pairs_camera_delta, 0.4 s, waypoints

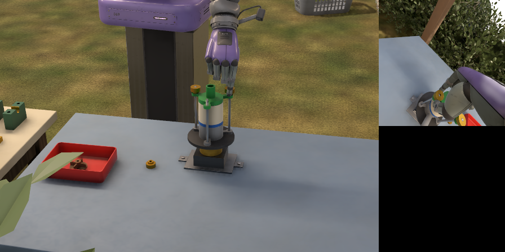R 95 -92 1359, 1 87 49, -7 49 -87, 6, tips 15 29 122, 15 67 123, 7 32 71, -8 28 66, -16 30 56. Base. Camera 1561, -2 -88 -47

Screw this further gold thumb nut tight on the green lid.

position x=+0 y=-1 z=-1 rotation rx=-1.3 ry=-46.6 rz=-25.9 grip=+1 thumb thumb_x=+0 thumb_y=+2 thumb_z=+0 index index_x=+0 index_y=+0 index_z=+0 middle middle_x=-1 middle_y=+4 middle_z=+16 ring ring_x=-1 ring_y=+3 ring_z=+12 little little_x=-1 little_y=+2 little_z=+14 | base forward=+0 left=+0 turn_left=+0.0
